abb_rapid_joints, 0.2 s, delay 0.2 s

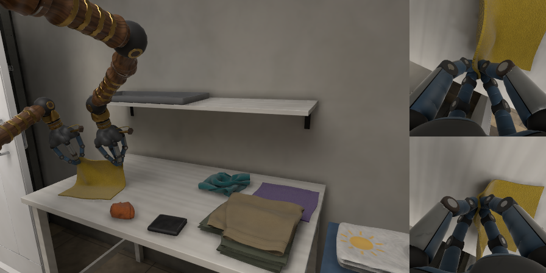R joints 2 80 -122 75 69 -56 -67, 719 96 127, 27 -3 -96, -87 43 -25, 2, tips 0 -10 179, 12 3 180, 2 11 183, -13 -4 181. L joints 15 6 -4 105 12 -94 55, 649 293 128, 30 -15 -94, -45 -89 -1, 1, tips 0 12 180, 13 -3 180, 1 -9 183, -12 3 181. Torso joints 544. Base. Camera -153 -836 545, 85 46 -25, 47 -88 -3
T_ROB_R: MoveAbsJ [2.0,79.7,-121.8,74.7,68.8,-56.2,-67.4], vmax, fine, tool0;
T_ROB_R: g_MoveTo 1.7;
T_ROB_R: Set_thumb [0.0,-10.4,179.3];
T_ROB_R: Set_index [12.4,2.7,180.0];
T_ROB_R: Set_middle [1.8,10.9,183.3];
T_ROB_R: Set_ring [-12.7,-4.3,181.3];
T_ROB_L: MoveAbsJ [14.7,5.8,-4.1,104.9,11.9,-94.3,55.1], vmax, fine, tool0;
T_ROB_L: g_MoveTo 1.2;
T_ROB_L: Set_thumb [0.0,11.5,180.2];
T_ROB_L: Set_index [13.4,-2.7,180.2];
T_ROB_L: Set_middle [1.1,-9.3,183.4];
T_ROB_L: Set_ring [-12.0,2.9,180.5];
Set_torso [543.6];
Set_base [0.0,0.0,0.0];

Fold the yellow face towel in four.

T_ROB_R: MoveAbsJ [0.2,77.5,-121.6,69.0,69.3,-54.3,-70.2], vmax, fine, tool0;
T_ROB_R: g_MoveTo 0.0;
T_ROB_R: Set_thumb [0.0,6.6,169.1];
T_ROB_R: Set_index [-13.4,-0.3,163.0];
T_ROB_R: Set_middle [0.2,-20.1,164.3];
T_ROB_R: Set_ring [15.3,-0.3,162.6];
T_ROB_L: MoveAbsJ [14.7,6.6,-4.0,101.0,11.6,-90.2,54.6], vmax, fine, tool0;
T_ROB_L: g_MoveTo 0.0;
T_ROB_L: Set_thumb [0.0,-7.2,169.2];
T_ROB_L: Set_index [-13.2,0.1,163.5];
T_ROB_L: Set_middle [-0.4,22.4,164.5];
T_ROB_L: Set_ring [15.4,0.3,163.0];
Set_base [-0.2,0.1,0.0];
